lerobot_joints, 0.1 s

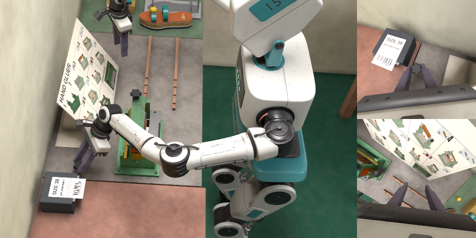R joints 106 39 -101 71 -78 93 5, 560 -286 209, 0 0 -100, 44 -90 0, 60. L joints 82 15 -97 62 -123 73 82, 678 151 58, 45 22 -87, 45 -89 0, 34. Torso joints 358. Base. Camera 407 1136 1616, -4 -61 -79, -100 -1 5
{"right_j1.pos": 105.7, "right_j2.pos": 39.5, "right_j3.pos": -100.7, "right_j4.pos": 71.3, "right_j5.pos": -78.4, "right_j6.pos": 93.4, "right_j7.pos": 4.7, "right_grip.pos": 47, "left_j1.pos": 82.4, "left_j2.pos": 14.7, "left_j3.pos": -96.5, "left_j4.pos": 62.4, "left_j5.pos": -122.7, "left_j6.pos": 72.9, "left_j7.pos": 82.3, "left_grip.pos": 27, "t1.pos": 357.9, "forward.pos": 0.0, "left.pos": 0.0, "turn_left.pos": 0.0}

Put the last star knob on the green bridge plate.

{"right_j1.pos": 105.7, "right_j2.pos": 39.5, "right_j3.pos": -100.7, "right_j4.pos": 71.3, "right_j5.pos": -78.4, "right_j6.pos": 93.4, "right_j7.pos": 4.7, "right_grip.pos": 47, "left_j1.pos": 86.5, "left_j2.pos": 18.2, "left_j3.pos": -95.1, "left_j4.pos": 73.1, "left_j5.pos": -121.4, "left_j6.pos": 80.4, "left_j7.pos": 87.5, "left_grip.pos": 0, "t1.pos": 357.9, "forward.pos": 0.0, "left.pos": 0.1, "turn_left.pos": 0.0}
